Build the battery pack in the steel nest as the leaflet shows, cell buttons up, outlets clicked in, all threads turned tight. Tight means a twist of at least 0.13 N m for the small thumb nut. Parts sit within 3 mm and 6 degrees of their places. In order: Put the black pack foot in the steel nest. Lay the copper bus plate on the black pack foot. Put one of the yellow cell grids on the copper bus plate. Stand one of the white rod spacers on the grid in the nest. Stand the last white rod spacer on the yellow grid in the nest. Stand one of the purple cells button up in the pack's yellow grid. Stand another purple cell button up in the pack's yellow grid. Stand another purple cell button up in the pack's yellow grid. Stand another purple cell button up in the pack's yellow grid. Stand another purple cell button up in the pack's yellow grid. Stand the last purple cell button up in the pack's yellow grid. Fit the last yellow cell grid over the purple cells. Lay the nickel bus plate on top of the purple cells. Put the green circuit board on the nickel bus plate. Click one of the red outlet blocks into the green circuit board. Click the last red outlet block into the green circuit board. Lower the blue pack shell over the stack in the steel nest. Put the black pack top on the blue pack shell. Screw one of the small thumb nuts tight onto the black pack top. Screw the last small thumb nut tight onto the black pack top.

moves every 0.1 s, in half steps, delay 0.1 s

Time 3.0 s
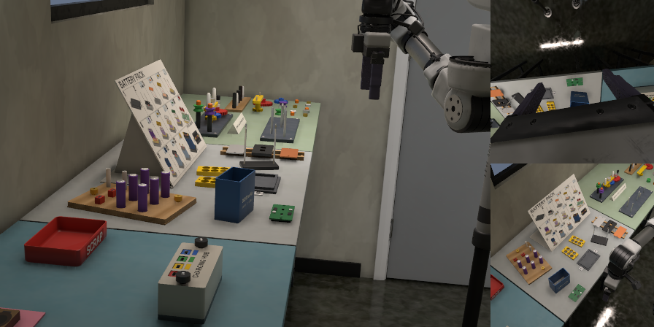C516 R571562614500600501498501400110e599527696

hold
R492504514500506500500
R481510535500514500500
R464518565500524500500
R449524593500534500500e553538536
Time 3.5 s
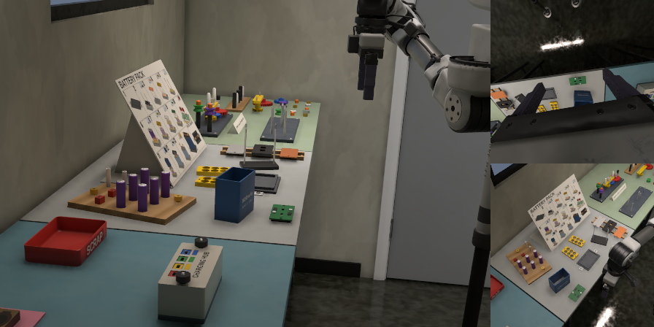C516 R569563618500600500491500400110e601529697

R439530610500542500500e562538537
R435530617500546500500e559534530
R434532619502546501500e551528524
R434532619502544501500e556498510
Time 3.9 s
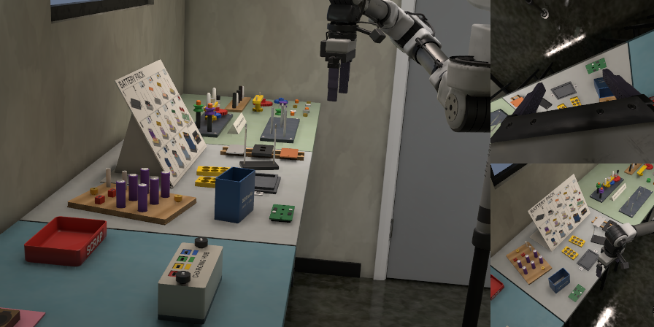C516 R556569640501600500463500407110e612537704

R435532617502544501500e547490505
R434532619501546503500e528500504
R434534619501546503500e508516507
R433534618502544501500e495514504
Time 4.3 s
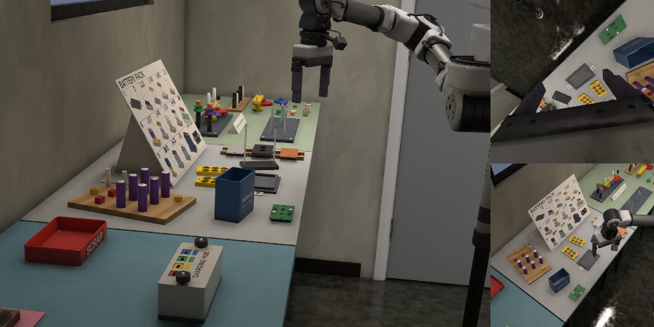C516 R543576665500600500435500424110e620538706

R433534618502544501500
R434536616502544501500
R435538617501546503500
R434538616501546503500
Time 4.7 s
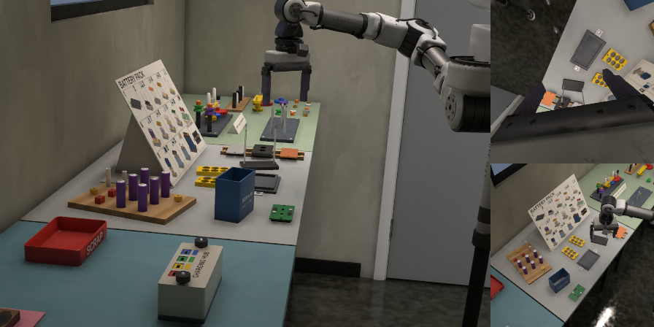C516 R530584689501600500415501447110e617541707

R437536609502542501500
R445534595502536501500
R457530574502528501500
R468526553502520501500
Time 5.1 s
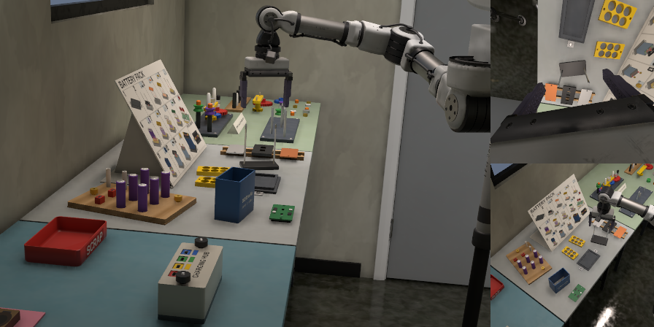C516 R519591710501600499404501473110e609545706

R477518533502512501500
R486514517501508503500
R493508508
hold
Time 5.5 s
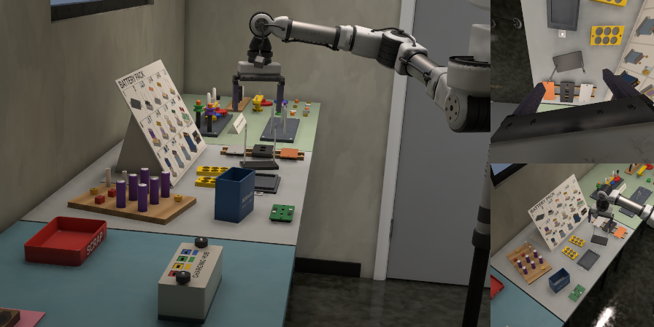C516 R515595716500600500402500481110e604548706

hold
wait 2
R508518507
R515538510501500498500
R518554512
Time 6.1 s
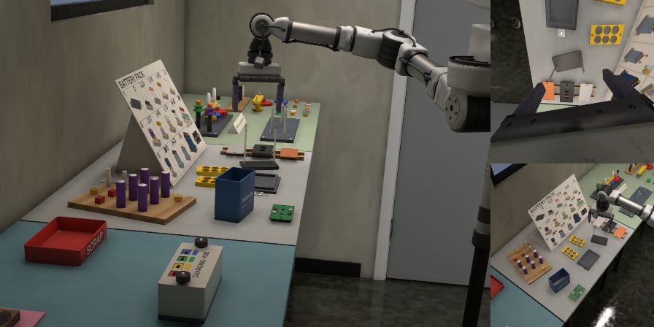C516 R515596716500600500402500481110e605549706

R515558510
R510552508
R505542503
R500522500
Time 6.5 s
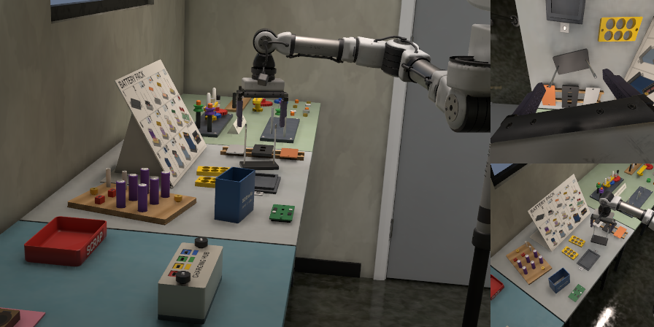C516 R519607719500600500402501482110e608554708

hold
hold
R500500500500500500470
hold
hold
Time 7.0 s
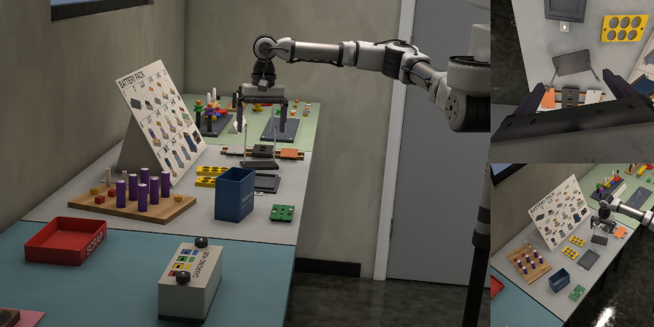C516 R519610719500600500402500481110e608555708

hold
hold
hold
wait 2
R500482491500494500500
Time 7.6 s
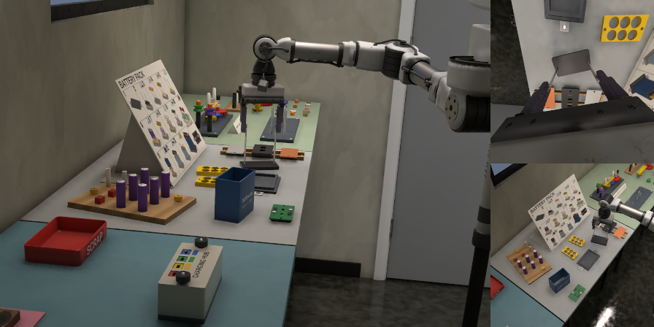C516 R519610719500600500402500482089e608555708

R500466479500482500500
R500458450500456500500
R502462421500432500500
R504468402500416500500
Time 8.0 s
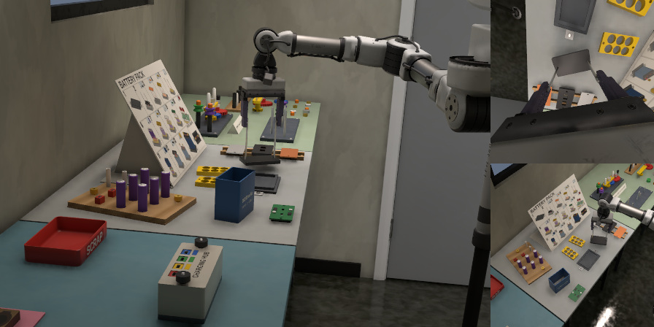C516 R519604712500600500408500461089e608553708

R504474397500412500500
R502482396498412499500
R502486401498414499500
R503492415500426500500
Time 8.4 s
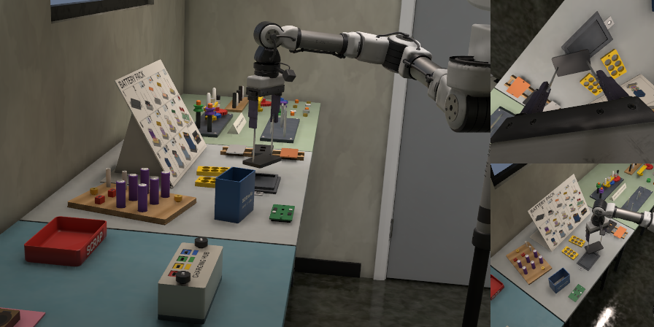C516 R519599691500600500448500415089e608551707

R502498435500442500500
R500506454500460500500
R500512470498474499500
R501514487
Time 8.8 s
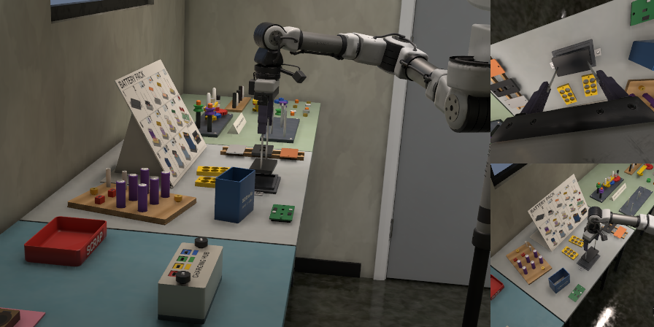C516 R520599678500600501484501401089e605551707

R500512496
R500508500500500500500
hold
hold
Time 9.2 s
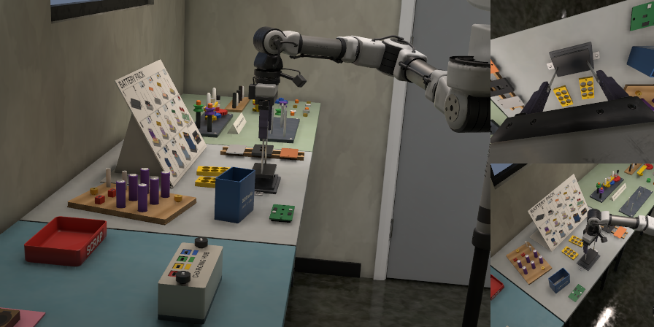C516 R520602677501600500487500401089e604553707

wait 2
R498510499
R496520498
R496524498497500501500
R497522501
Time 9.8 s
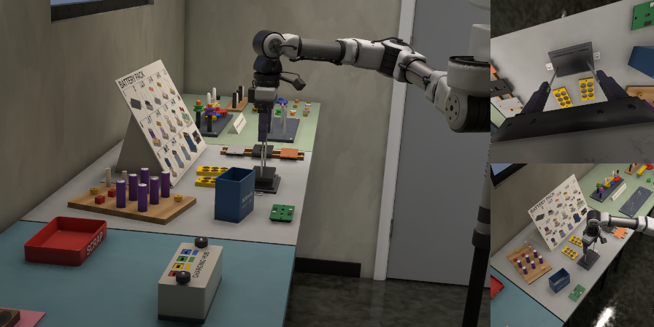C516 R519604677501600500487500401089e604554707

R499520502500500500500
R500518500
hold
hold
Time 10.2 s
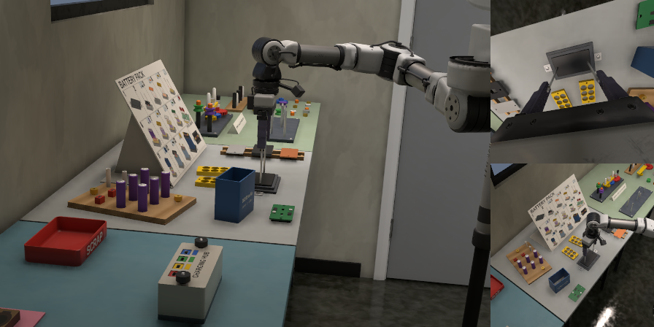C516 R519608677500600499487499401089e604556707

hold
R500502500500500500521
hold
hold
hold
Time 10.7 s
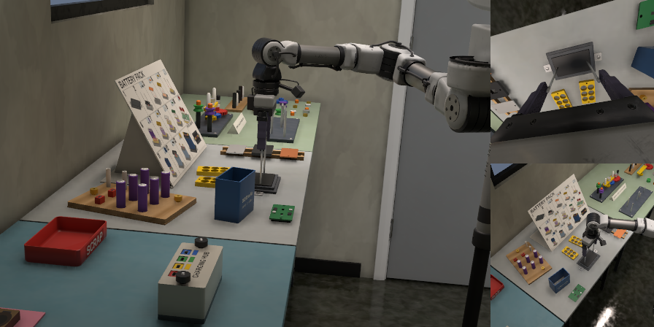C516 R519608677500600500487500401104e604556707

hold
hold
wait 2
R500474500
R502448505500504500500
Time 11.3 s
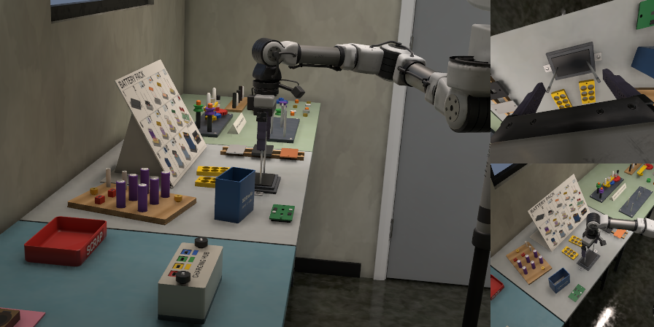C516 R519608677500600499487500401110e604556707

R511430534500522500500
R522436567500542500500
R532468600500562500500
R538508617500574500460
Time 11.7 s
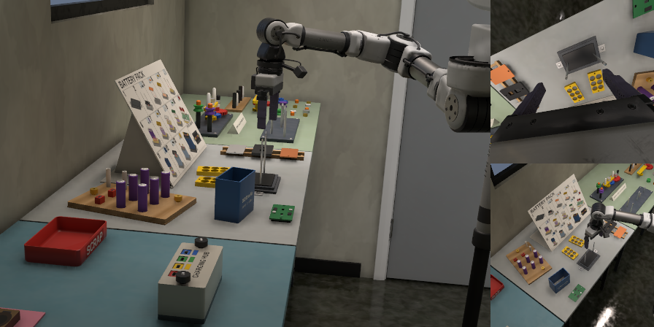C516 R522595686500600500467500406110e607550707

R539538624500580500460
R539550624500578500460
R536556621500576500500
R538560617501574498460
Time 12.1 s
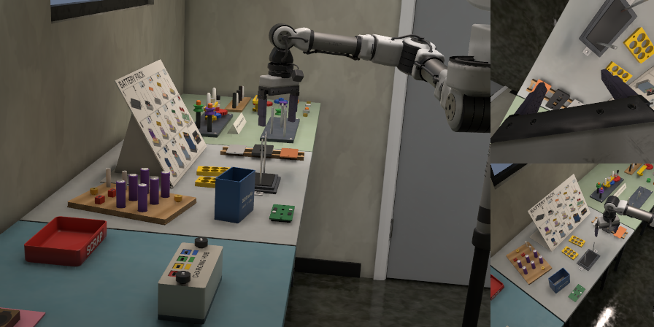C516 R530603711500600499422499437097e619552710

R537564614501572498500
R535568611500570500500
R530564599502562501500
R525558582502552501500
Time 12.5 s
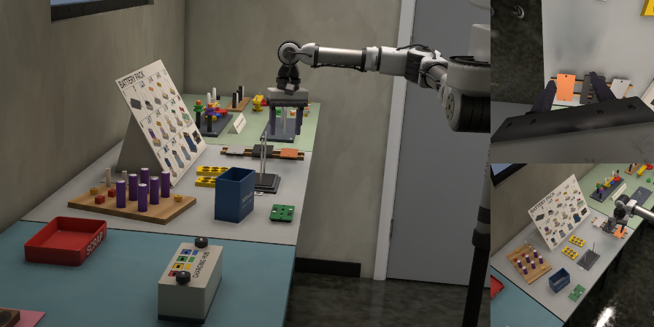C516 R538616735500600499401500484064e624558711

R520546559502538501500
R513536539500526500500
R506524522500514500500
R502518513502506501500
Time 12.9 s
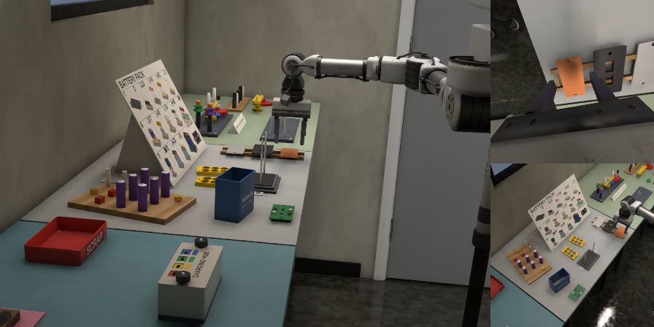C516 R541625746500600499400500509064e625563712

hold
R500502500500502500500
hold
hold
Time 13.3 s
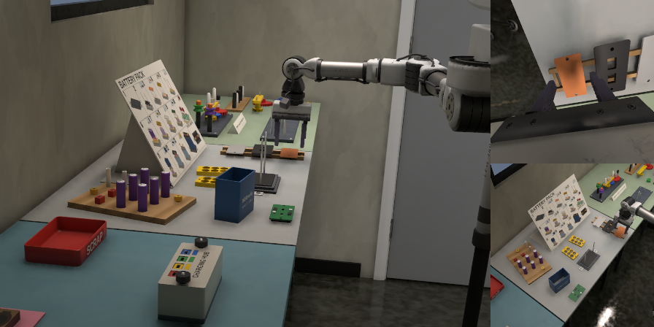C516 R542627747500600500401500511064e625565712

hold
R501512498
R502524496501502498500
R502530496
R499524497
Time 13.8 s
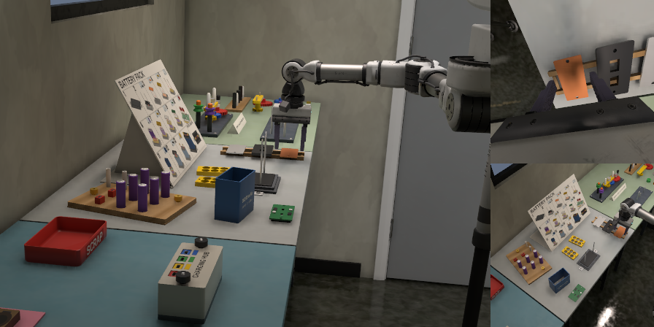C516 R542630746500600500401500512064e625565712

R501516498
R500506500
hold
R500498500500500500476
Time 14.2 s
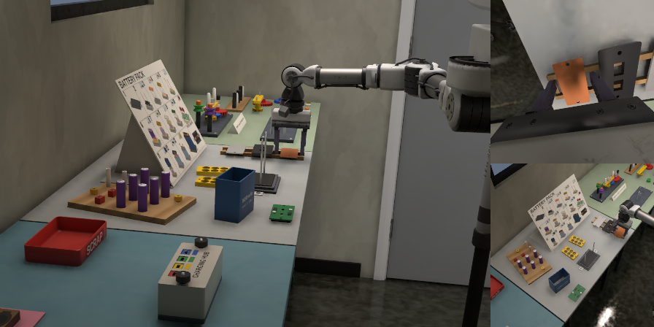C516 R542633746500600500401500512064e625567712

R500500500
hold
hold
hold
hold
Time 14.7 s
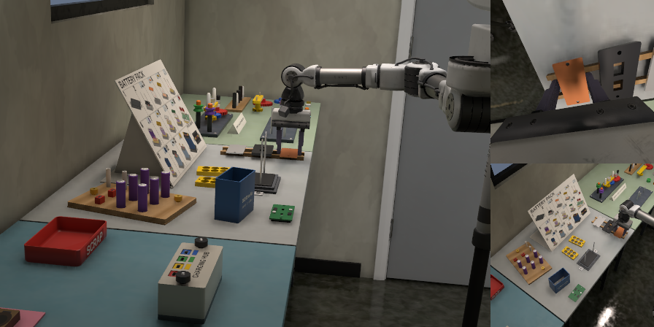C516 R542633746500600500401500512050e625567712

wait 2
R497476496
R496450486
R488426459
R480418429
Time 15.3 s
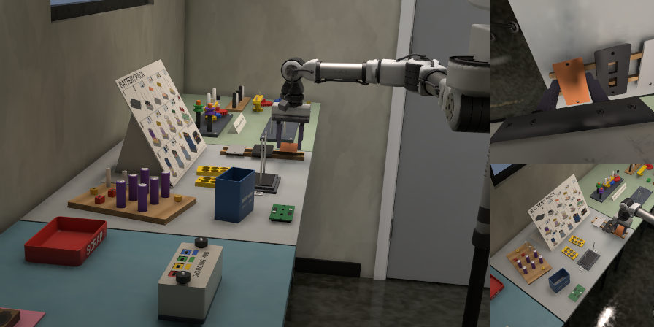C516 R541626744500600500401500512050e625565712

R470420406
R467428395
R463436388
R463442386
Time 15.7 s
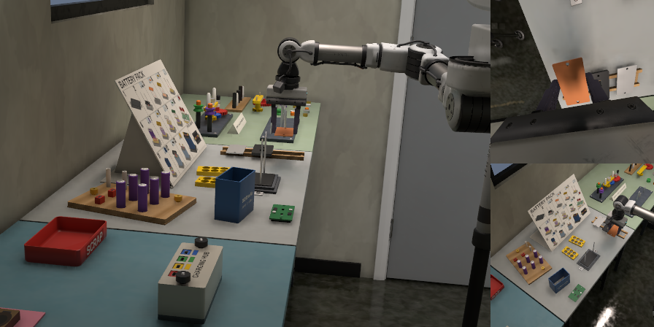C516 R535611725500600500401500512050e624556711

R464446384
R462450383499502502500
R463454381
R463460381
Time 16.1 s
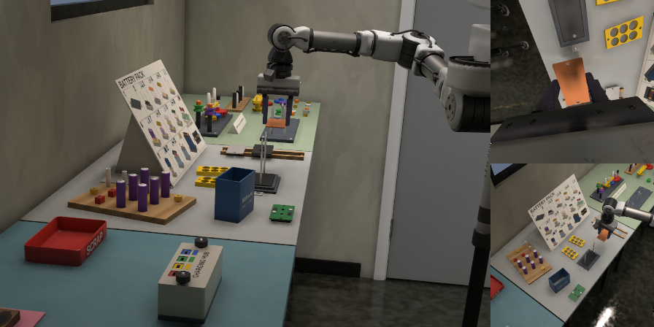C516 R527600701500600500401500513050e618549709

R467470395
R471480411498500499500
R480494437
R487504457
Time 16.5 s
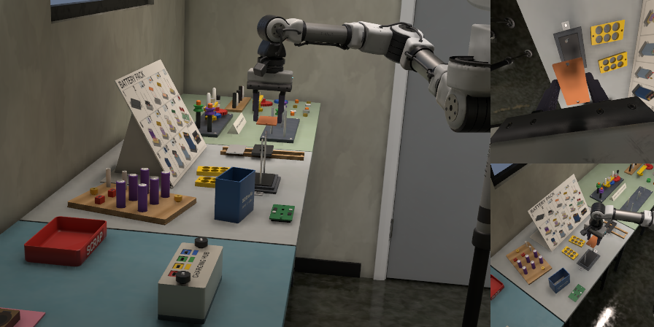C516 R521594681500600500401500513050e608544706

R493512480
R497514494
hold
hold
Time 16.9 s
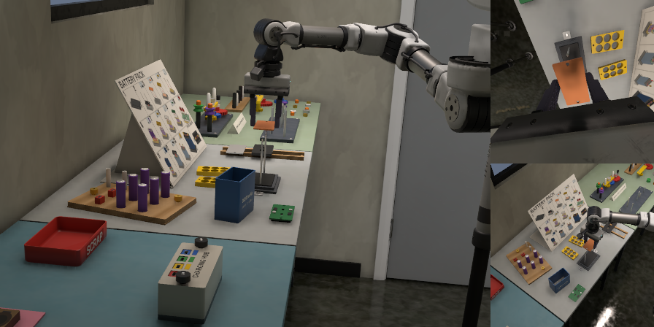C516 R519597677500600500401500513050e605544705

hold
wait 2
R499508493
R499518486500502500500
R500524488
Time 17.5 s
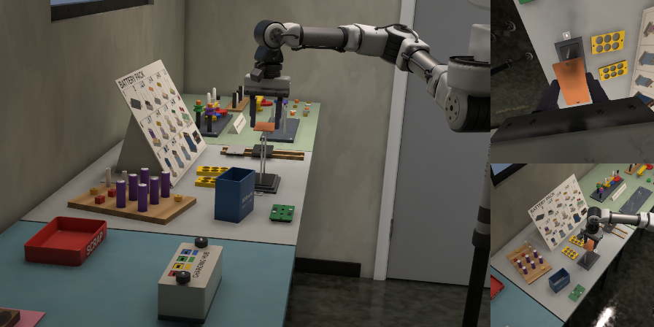C516 R519598676500600500401500513050e605545705

R500526496
R500526500
R500524500
R500520500
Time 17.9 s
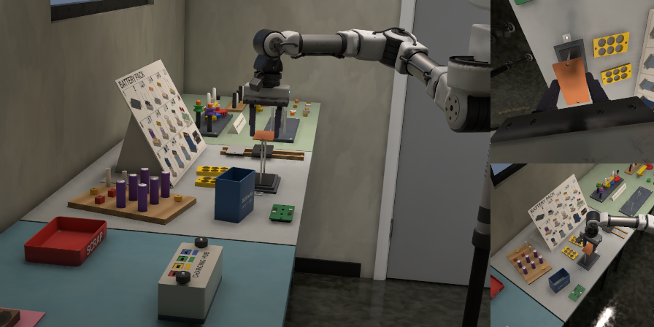C516 R519603675500600500401500514050e604547705

R499518502
hold
R500504500
hold
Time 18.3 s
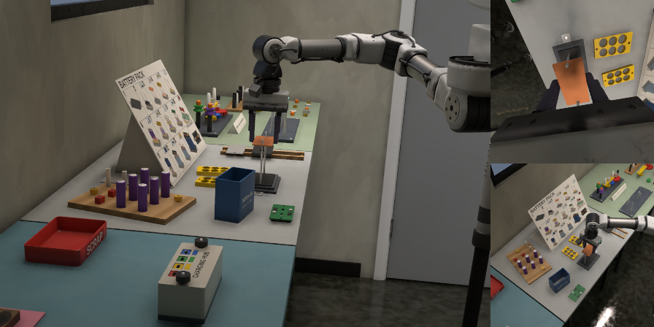C516 R519607675500600500401500514050e604549706

hold
R500518500
R500540500
R500566500
R500582500
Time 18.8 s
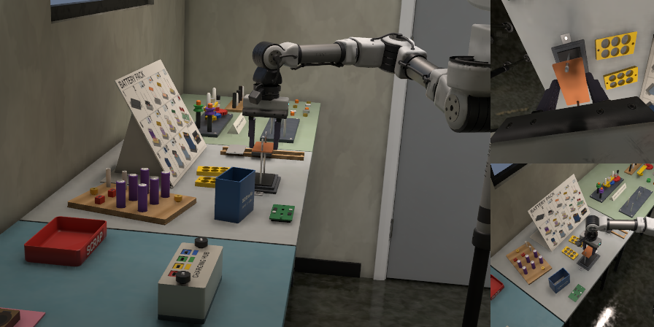C516 R519612675500600500401500514050e604551706

R500584500
R500574500
R500552500
R500534500
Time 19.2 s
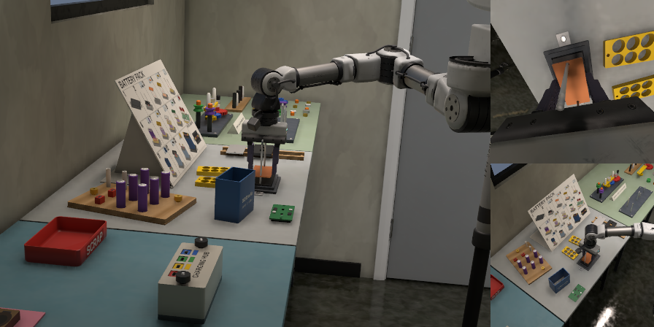C516 R519628675500600500401500514050e603558707

R500514500
hold
hold
R500500500500500500512
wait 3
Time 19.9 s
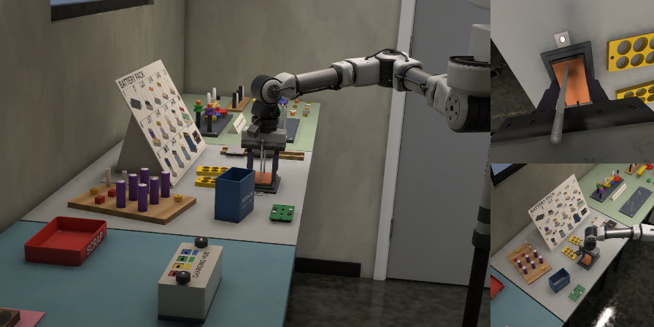C516 R519631675500600500401500514050e603561707

hold
hold
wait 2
R500476500
R500448500
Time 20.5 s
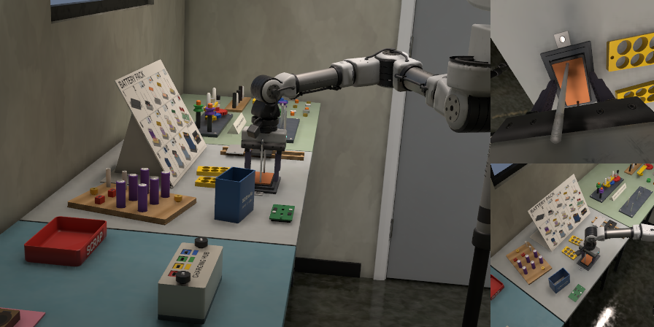C516 R519631675500600500401500514062e603561707

R500410500
R498388499
R496382500500492500500
R489400499500478500500
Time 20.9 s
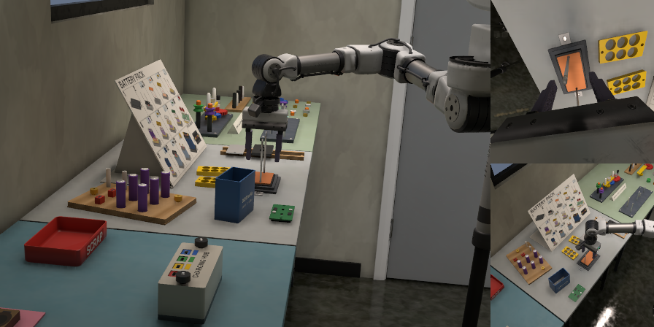C516 R519615675500600500401500514062e604552706

R469456499500448500500
R449514497502420501500
R438552496502404501500
R438562496502400501506
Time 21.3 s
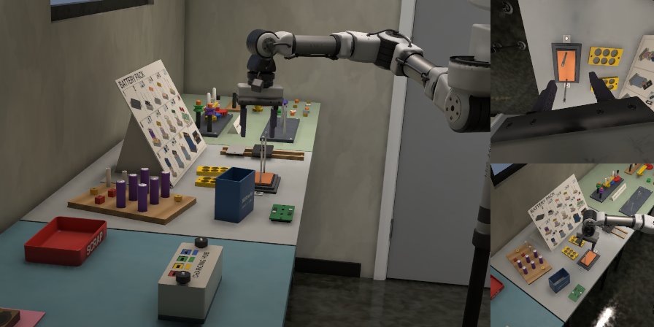C516 R513604675499600500402499481062e599549704

R440562497500400500500
R440562497502402501500
R446558498502414501500
R455552498502426501500
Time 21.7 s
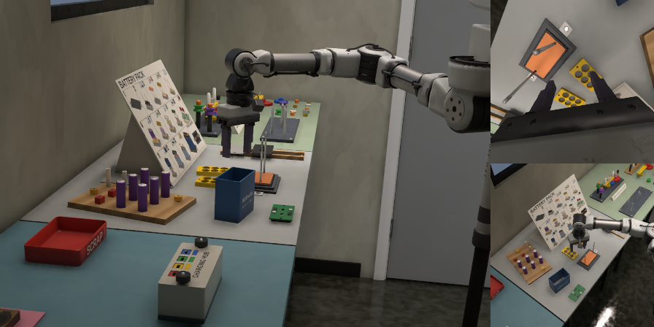C516 R501617674500600500438500422068e587559700

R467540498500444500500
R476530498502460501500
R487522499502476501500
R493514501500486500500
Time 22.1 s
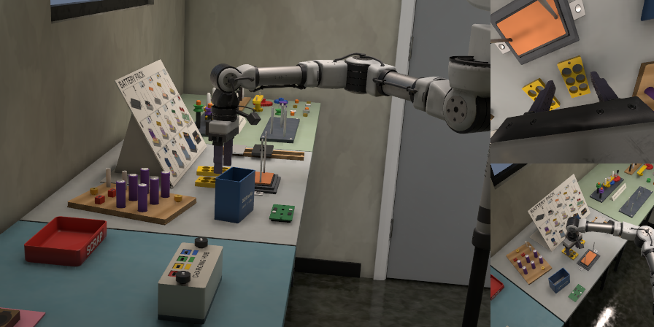C516 R493626673500600500475500403068e580564696

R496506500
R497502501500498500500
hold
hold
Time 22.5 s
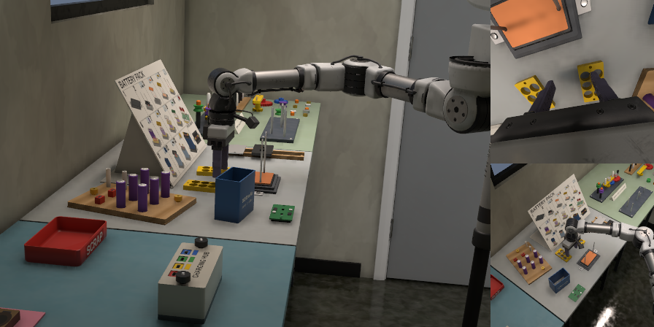C516 R492628673501600500482500402068e579565696

hold
R486512483
R473526469
R476538473
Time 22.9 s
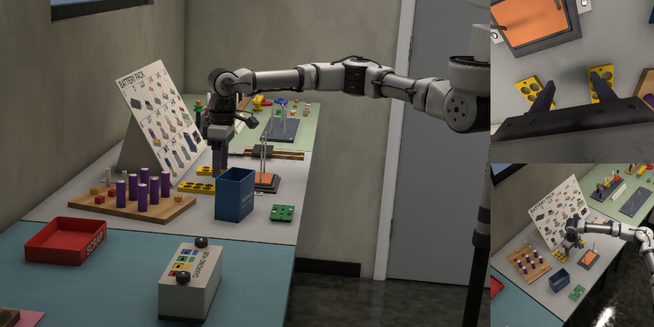C516 R491628673500600500482500402068e578565695

R490538490
R500526500
R502520501502500501473
hold
